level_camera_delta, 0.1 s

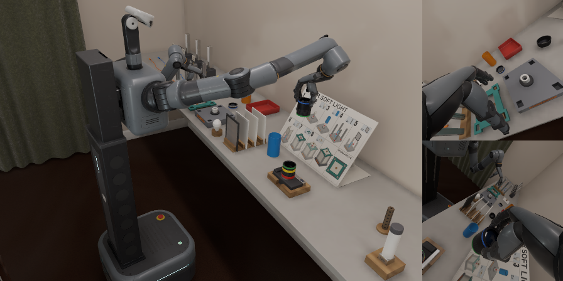R 373 589 1306, 1 100 2, -53 -1 85, 47, tips 18 14 124, 26 78 125, 6 79 125, -14 43 56. L -85 732 1812, 0 100 0, -84 0 -54, 96, tips 17 13 122, 29 -106 123, 6 -107 125, -18 -107 121. Base. Camera 902, 0 51 86, 100 0 0

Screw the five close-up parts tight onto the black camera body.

R494506487500492500485t502521497i499490498m500490497r500500500 L500500500 B500500500
